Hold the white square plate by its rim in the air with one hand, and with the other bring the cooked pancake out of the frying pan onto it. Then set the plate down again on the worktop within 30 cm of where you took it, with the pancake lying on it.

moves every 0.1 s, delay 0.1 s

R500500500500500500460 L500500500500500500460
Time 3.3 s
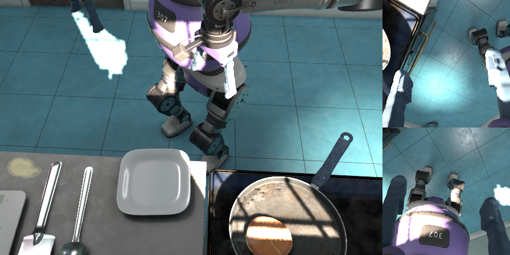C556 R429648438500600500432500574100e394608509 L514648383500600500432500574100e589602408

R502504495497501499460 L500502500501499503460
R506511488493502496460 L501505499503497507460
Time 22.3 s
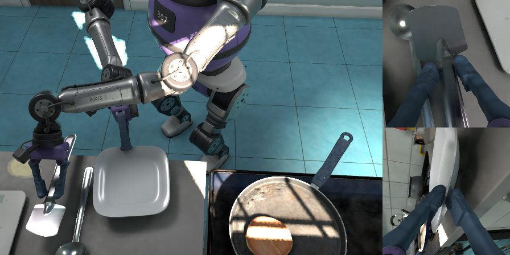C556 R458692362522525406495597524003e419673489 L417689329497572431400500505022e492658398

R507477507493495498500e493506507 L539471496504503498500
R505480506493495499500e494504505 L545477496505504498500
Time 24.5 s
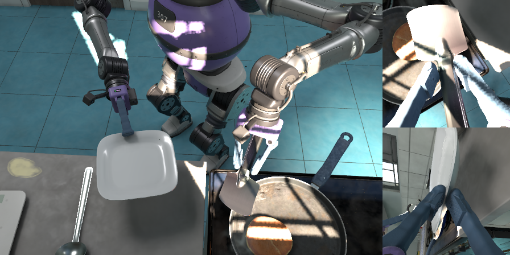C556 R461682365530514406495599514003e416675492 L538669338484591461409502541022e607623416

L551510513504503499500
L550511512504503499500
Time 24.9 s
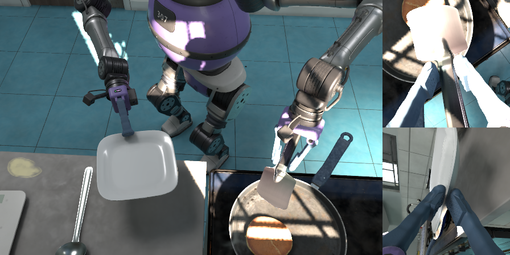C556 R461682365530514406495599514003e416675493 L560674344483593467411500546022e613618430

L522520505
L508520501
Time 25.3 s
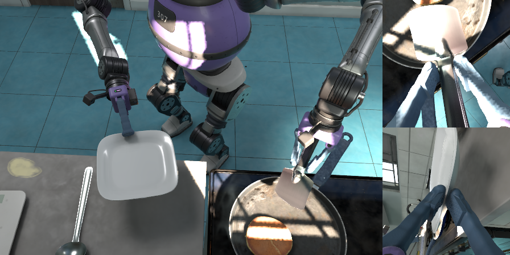C556 R461682365530514406495599514003e416675493 L568683346484594470412500547022e614618433

L500499501500500500500
hold
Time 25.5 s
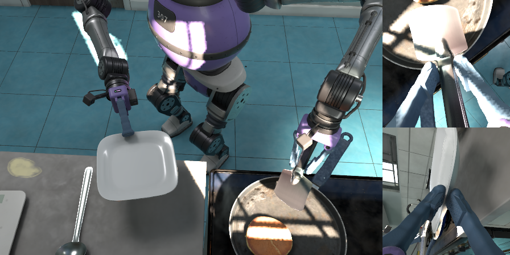C556 R461682365530514406495599514003e416675493 L568683346484594470412500547022e614618433

R500499500499500499500 L500501500
R500499500500500498500 L500510499
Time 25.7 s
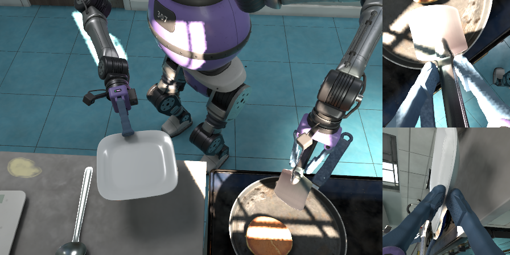C556 R461682365530514406495599514003e416675493 L568683346484594470412500548022e614618433

R500499501502500498500 L499519499
R500500500503500498500 L499520498
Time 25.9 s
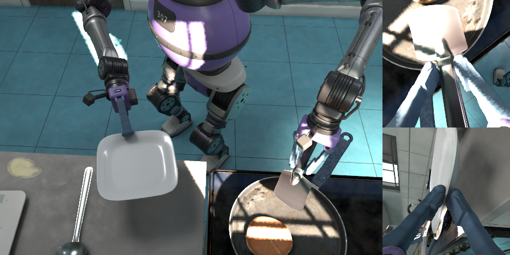C556 R461682365530515406497599515003e416674492 L568686346484594470412500547022e614618431

R500500500503500497500 L498517497
L498515496
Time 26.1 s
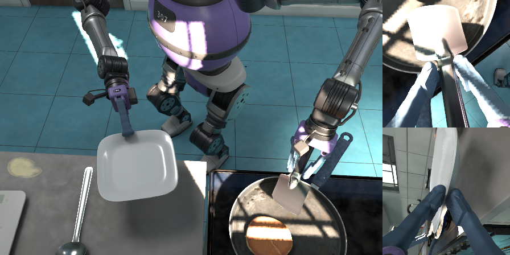C556 R461682365530518406498598518003e415673492 L568690345484594470412500548022e614619430

L497515496
L496514494499500501500
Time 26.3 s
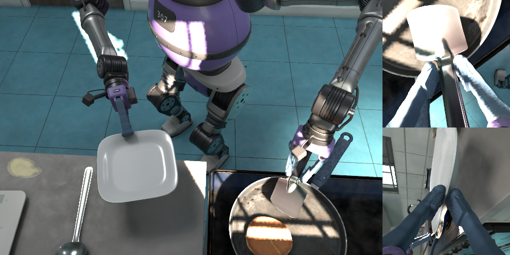C556 R461682365530519407499598519003e415672492 L567694344484594470412500548022e613620428

L495514491498500501500
L490510482496500502500
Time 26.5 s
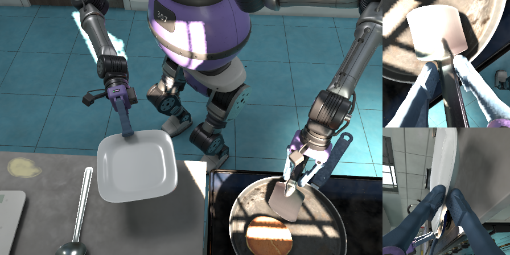C556 R461682365530519407499598519003e415672492 L566697343483594469412500548022e613621427

L486506474495500502500
L484503471
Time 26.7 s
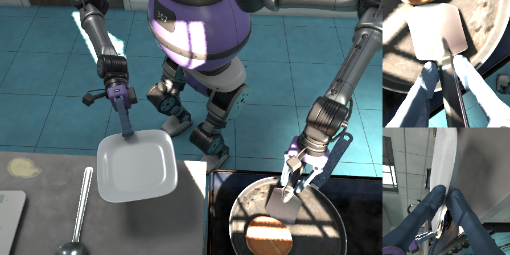C556 R461682366530519407499598519003e415672492 L564699338481592466412500548022e611624422

L484501470499500501500
L485500469498500501500
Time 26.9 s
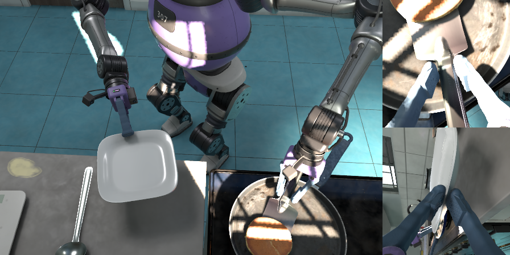C556 R461682365530519407499598519003e415672492 L560700331481592465412500548022e608627416

L487501469497500501500
L489501471497499501500
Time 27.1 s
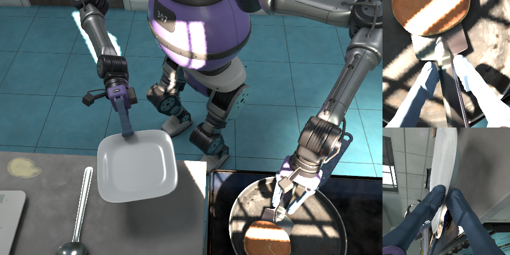C556 R461682365530519407499598519003e415672492 L557700324480591464412500548022e605631411

L490500475497499502500
L494495484496500502500
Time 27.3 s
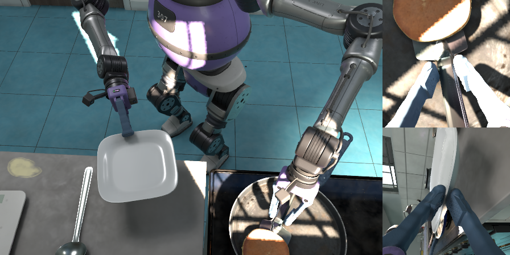C556 R461682365530519407499598519003e415672492 L555701319480590462412500547022e603632409

L499489494496500502500
L502482502496500502500
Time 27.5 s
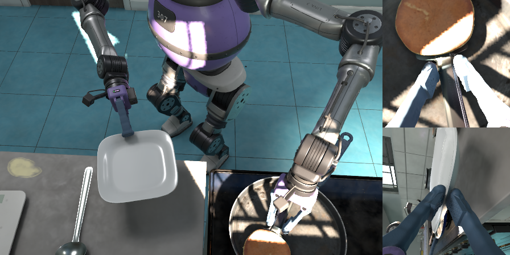C556 R461682365530519407499598519003e415672492 L554700315478589459412500547022e602633407

L503479506496500502500
L503478506e508496510
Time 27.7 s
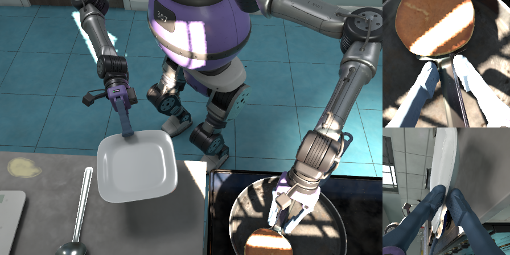C556 R461682365530519407499598519003e415672492 L554695315477587457412500547022e604631410

L502480504498500501500e507499509
L501488502
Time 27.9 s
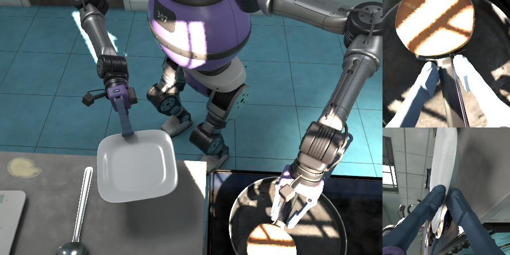C556 R461682366530519407499598519003e415673492 L555692316476586455412500547022e605631411

L501496501
hold
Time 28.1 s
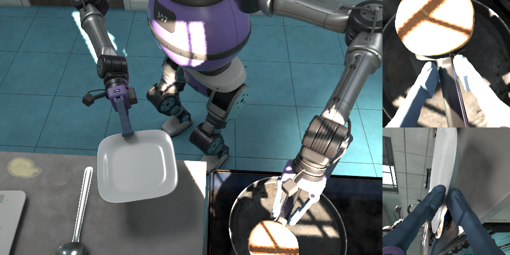C556 R461682366530519407499598519003e415673492 L555689317476586454412500547022e606631412

hold
L495488503500502500500
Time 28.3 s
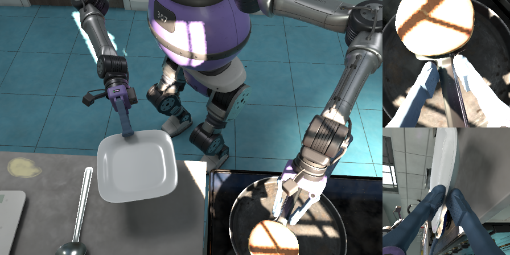C556 R461682365530519407499598519003e415673492 L555689317476586454412500547022e606631412

L490476506500504500500
L488470507500505500500
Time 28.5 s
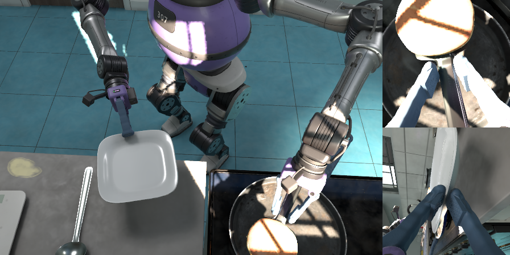C556 R461682365530519407499598519003e415673492 L553684318475586455413500550022e606631413

L485469508500506500500
L479471511500508500500
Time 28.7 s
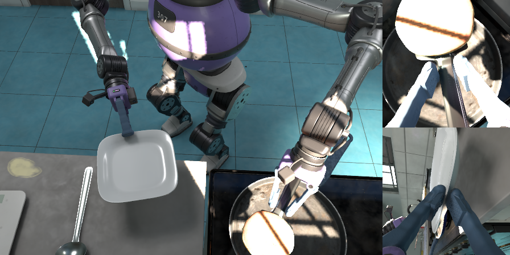C556 R461682365530519407499598519003e415673492 L550677320473586456416500554022e606631413

L473476515500510500500
L468486518500512501500
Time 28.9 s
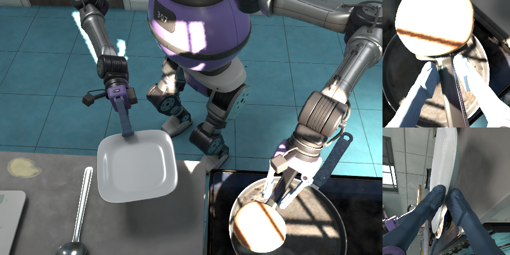C556 R461682365530519407499598519003e415673492 L544671323470586458420501560022e606631412

L464494519500514501500
L462498520500515500500
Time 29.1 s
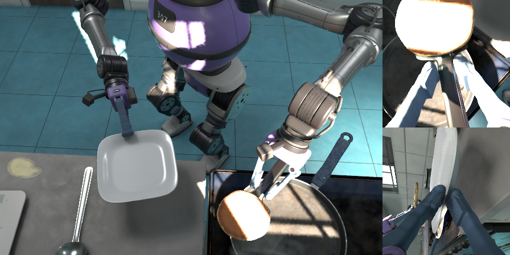C556 R461682365530519407499598519003e415673492 L536670327465586462427500568022e605632411

L462499521500515500500
L462500521501514500500
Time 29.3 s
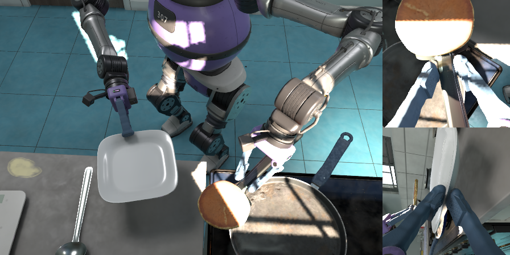C556 R461682365530519407499598519003e415673492 L527670331461586466435501576022e603633408

L462500521501514500500
L463501521500515501500
